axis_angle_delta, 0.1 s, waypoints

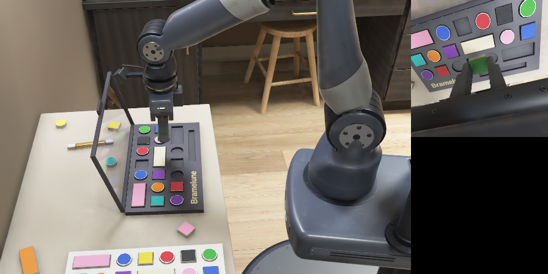R 457 -6 87, 1 0 -100, 20 -98 0, 26. Base. Camera 252 829 781, 10 -76 -64, -99 -13 -1

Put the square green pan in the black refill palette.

position: -2.8 1.5 -4.6; rotation: -0.07 0.17 -0.98 2.3; gripper: 2.1
base: 0.0 0.0 0.0
